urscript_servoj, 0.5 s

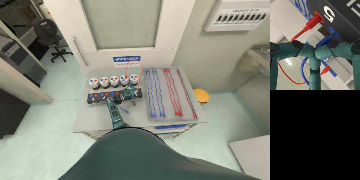R joints -16 20 62 -87 -87 -25, 611 -73 957, 75 -53 -39, 40 84 -38, 1, tips 0 -9 138, 8 5 133, -7 4 139. Torso joints 765. Base. Head -8 54. Camera 100 -10 1650, 58 -8 -81, -14 -99 0
servoj([-0.2745, 0.3433, 1.0879, -1.5225, -1.5129, -0.4331])
rq_move(253)
set_thumb([0.000, -0.009, 0.138])
set_index([0.008, 0.005, 0.133])
set_middle([-0.007, 0.004, 0.139])
set_torso([0.765])
set_base([0.000, 0.000, 0.0000])
set_head([-0.1439, 0.9496])

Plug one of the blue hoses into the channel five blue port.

servoj([-0.2371, 0.3636, 1.1678, -1.3420, -1.4943, -0.6824])
rq_move(255)
set_thumb([0.000, 0.001, 0.131])
set_index([0.004, 0.002, 0.131])
set_middle([0.007, -0.004, 0.127])
set_base([0.000, 0.000, -0.0001])
